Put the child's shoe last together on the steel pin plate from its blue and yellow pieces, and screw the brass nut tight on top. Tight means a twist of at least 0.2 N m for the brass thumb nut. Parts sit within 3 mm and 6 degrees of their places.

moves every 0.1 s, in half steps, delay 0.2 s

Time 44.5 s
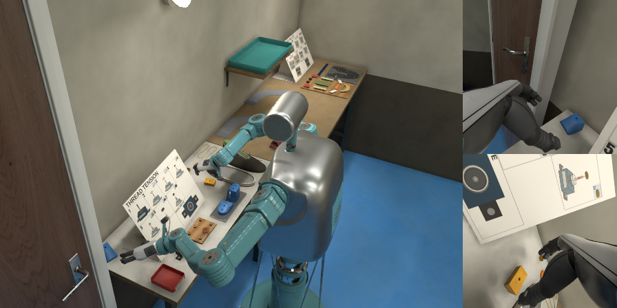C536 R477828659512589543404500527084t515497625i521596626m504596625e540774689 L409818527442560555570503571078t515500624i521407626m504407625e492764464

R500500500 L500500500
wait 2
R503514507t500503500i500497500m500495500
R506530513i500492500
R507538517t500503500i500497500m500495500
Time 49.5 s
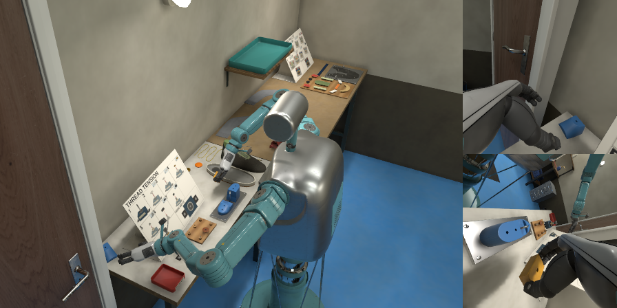C536 R492823651455589507485501401048t515514624i521577625m504578625e569751707 L409818527441560554570503572078t515500624i521407626m504407625e492764465

R513494482500452500500
R513492482500452500500
R513494482500452500500
R511494483500452500500e463504488
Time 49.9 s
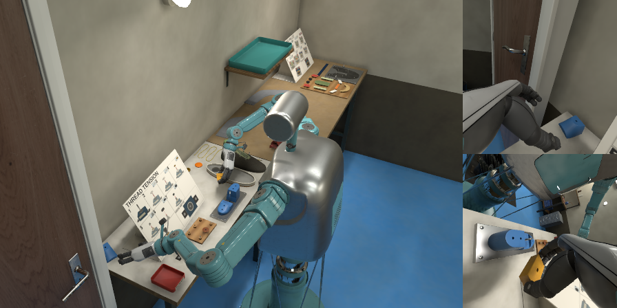C536 R494821647455589493516500401048t515514624i521577625m504578625e567755707 L409819527441560554570503572078t515500624i521407626m504407625e492764465

R511494483500452500500e463498488
R511494483500452500500e462500486
R511494483500454500500e460502484
R511494481500454500500e458500482
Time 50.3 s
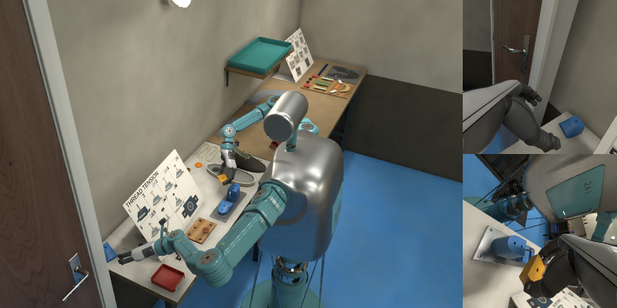C536 R497820642461589477550500414048t515514624i521577625m504578625e561756705 L409819527441560554570503572078t515500624i521407626m504407625e492764465

R513496480502452500500
R514496476502454500500
R521504467500464498500
R526514460500474498500
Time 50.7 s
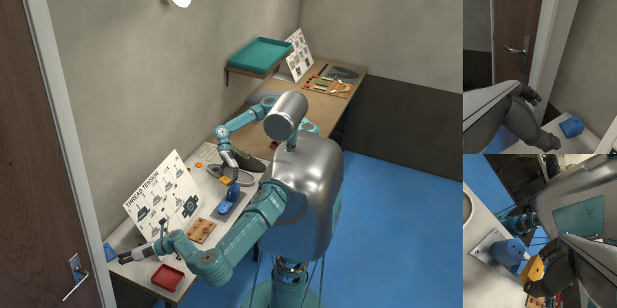C536 R500819638471589465577500437048t515514624i521577625m504578625e552756701 L409818527441560554570503572078t515500624i521407626m504407625e492764465

R521518471500486500500
R508514487
R500508498
hold
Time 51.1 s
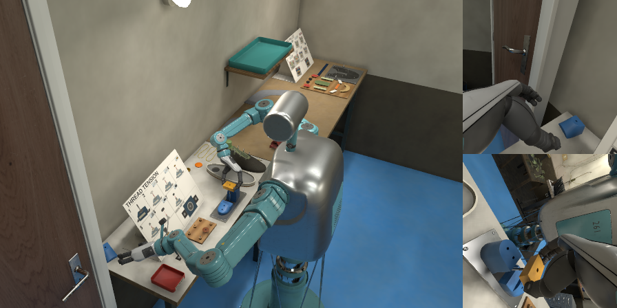C536 R505821630479589459589500454048t515514624i521577625m504578625e546759697 L409819527441560554570503572078t515500624i521407626m504407625e492764465

R500502500
R500502500
hold
hold
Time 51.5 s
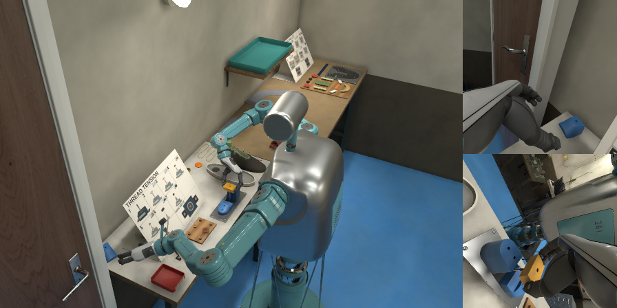C536 R505822630479589459589500454048t515514624i521577625m504578625e546759697 L409819527441560554570503572078t515500624i521407626m504407625e492764465

hold
R500502500502498502500
R500506500502496502500
R500510500
R500510500
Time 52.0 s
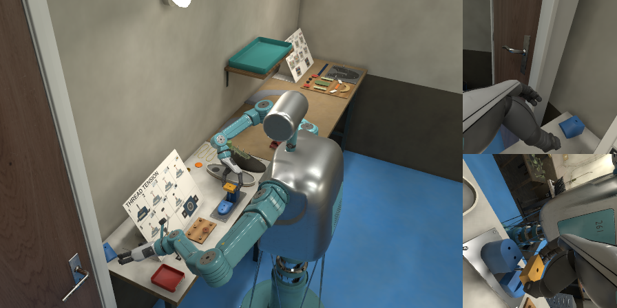C536 R505822630479589460589500454048t515514624i521577625m504578625e546759697 L409819527441560554570503572078t515500624i521407626m504407625e492764465

R500510500
R500512500
R500512500
R500510500
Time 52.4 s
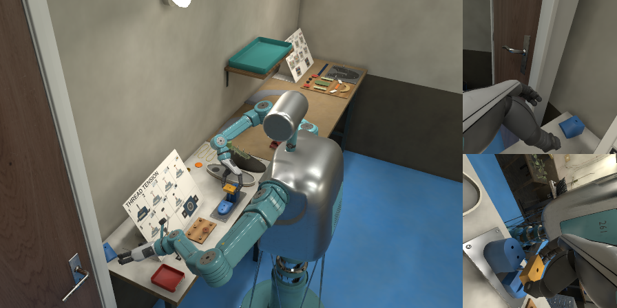C536 R505824630479589460590501455048t515514624i521577625m504578625e546760697 L409819527441560554570503572078t515500624i521407626m504407625e492764465

R500512500
R500512500
R500512500
R500512500
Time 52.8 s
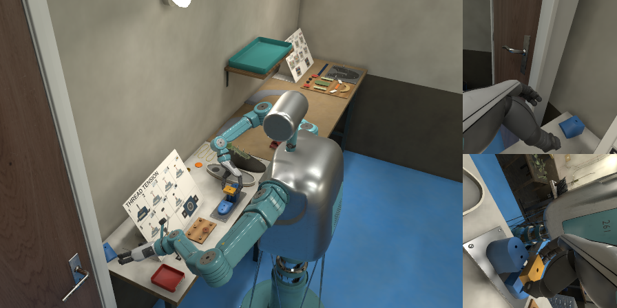C536 R505827630479589460590501455048t515514624i521577625m504578625e546762697 L409818527441560554570503572078t515500624i521407626m504407625e492764465

R500510500
R500510500
R502512500
R502512500
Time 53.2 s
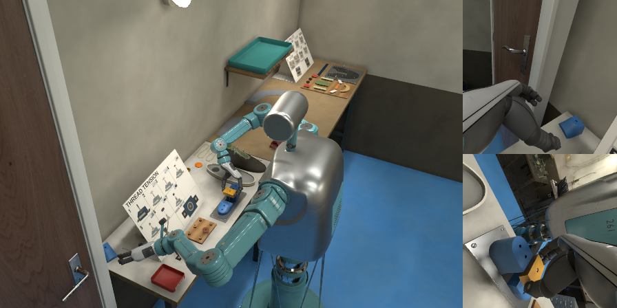C536 R505830630479589460590501455048t515514624i521577625m504578625e546763696 L409819527441560554570503572078t515500624i521407626m504407625e492764465

R500512500
R500510500
R500510502
R500512502
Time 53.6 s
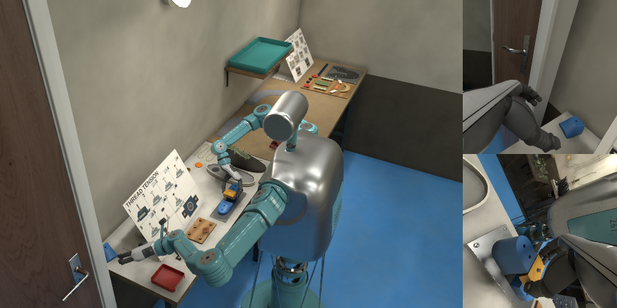C536 R505832630479589460590501455048t515514624i521577625m504578625e545765696 L409819527441560554570503572078t515500624i521407626m504407625e492764465

R500512500
R500512500
R500510500
R500510500
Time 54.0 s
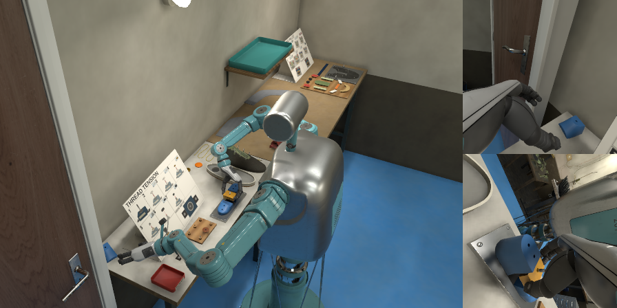C536 R505835630479589460590501455048t515514624i521577625m504578625e545766695 L409819527441560554570503572078t515500624i521407626m504407625e492764465

R500512500
R502512500
R502510500
R500510500
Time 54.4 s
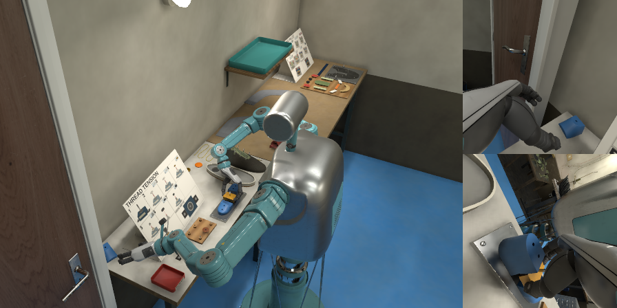C536 R505837630479589460590501455048t515514624i521577625m504578625e545767695 L409819527441560554570503572078t515500624i521407626m504407625e492764465

R500512500
R500512502
R500512500
R500512500
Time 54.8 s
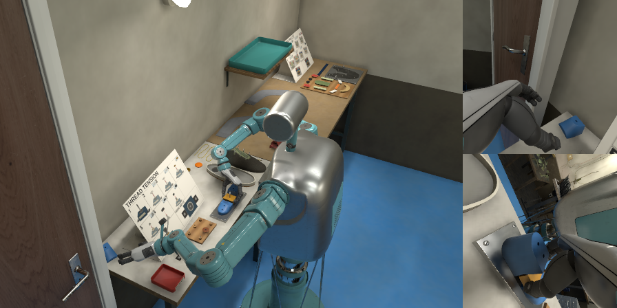C536 R505840630479589460590501455048t515514624i521577625m504578625e545769694 L409819527441560554570503572078t515500624i521407626m504407625e492764465

R500510500
R500510500
hold
hold
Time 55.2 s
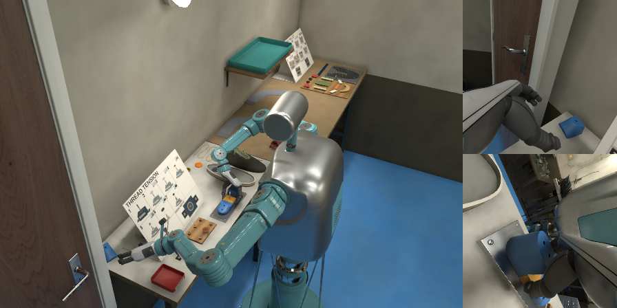C536 R505842630479589460590501456048t515514624i521577625m504578625e545770694 L409818527441560554570503572078t515500624i521407626m504407625e492764465

R500500500
hold
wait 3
R500500500t501514498i500491499m500494499 L483510516503500496500t500499500
R500498500t500499500i500499500m500499500 L469520530505500491500t500492501i500504501m500503500
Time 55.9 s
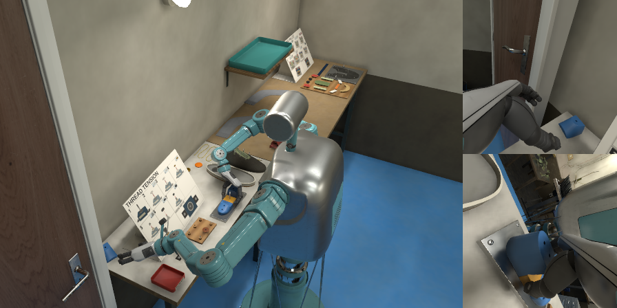C536 R505842630479589460590501455048t515514624i521576625m504577625e545770694 L409819527441560554570503572078t515500624i521407626m504407625e492764465

Ri500501500m500501500 L460524536508502485500t500498500i500501500m500502500
Rt500499500i500502500m500502500 L456522534511502481500t500494500i500503500m500502500
Rt500499500i500502500m500503500 L457518532513502478500t500486500i500509500m500505500
R500498500t500498500i500503500m500503500 L459518528512502475500t499500500i500499500m500501500
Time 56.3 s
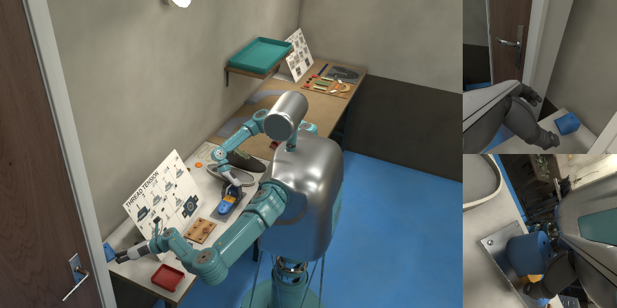C536 R505842630479589460590501455052t515511624i521577625m504578625e545770694 L403822532445561557570496571072t515496625i521409626m504408625e487768469

R501488504t500493500i500508500m500508500 L458518526512504475500t500506500i500498500
R505472509t500489500i500513500m500512500 L456518526512504477500t500509499m500498500
R506454513t500486500i500516500m500516500 L456518522511506479500i500499499
R507440519500502500500 L459518520509506483500e469500544
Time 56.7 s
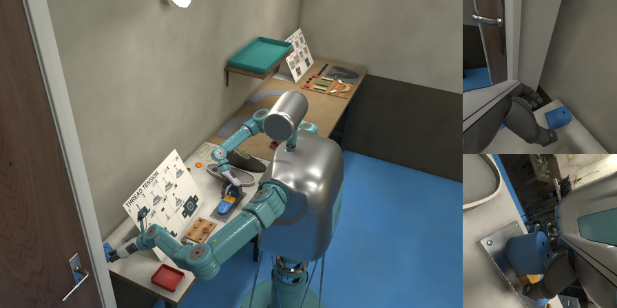C536 R506840631479589460589501455063t515507624i522584625m504585626e546769695 L393827540459564565569475568070t515495625i521410626m504410625e480771479

R504434525500510500500t500495500 L459520518504506486500
R501436531498520500500 L461520518502506490500
R495446534498526500500e537470524 L465522515499506496500
R488454537500530500500e537468522 L468522513496506499500
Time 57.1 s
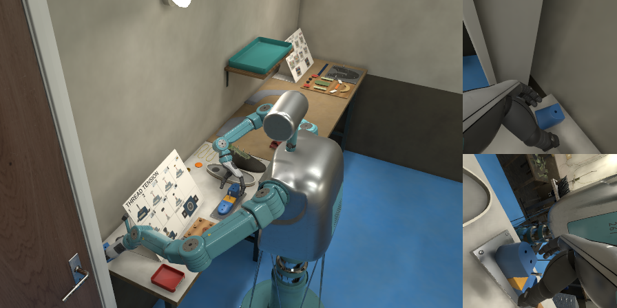C536 R507829635477589461588502452088t515495624i522597625m504598626e550764699 L385830544469564570568464563073t515497624i521410625m504409625e475771486

R482460540500530498500 L470526512493508505500
R477466543500530500500 L474526512492508511500
R475474545500530500500 L480528513490508515500
R473478542498528500500 L484528512487506516500
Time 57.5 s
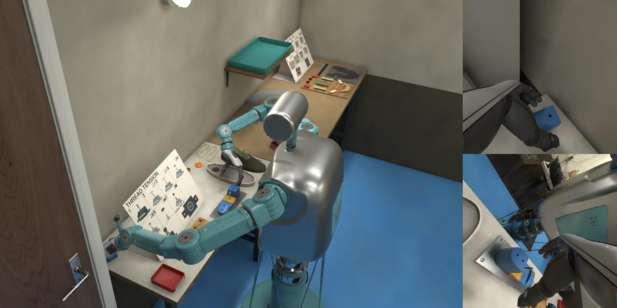C536 R503817644469589467574501433088t515495625i522598625m504598626e560757704 L378836547474566570572466560073t515497624i521409625m504409625e470775497

R476482539498522500500 L490526511488506514500
R478486535500516500500 L494522511492506513500
R485490522 L497514508495502509500
R492496511500504500500
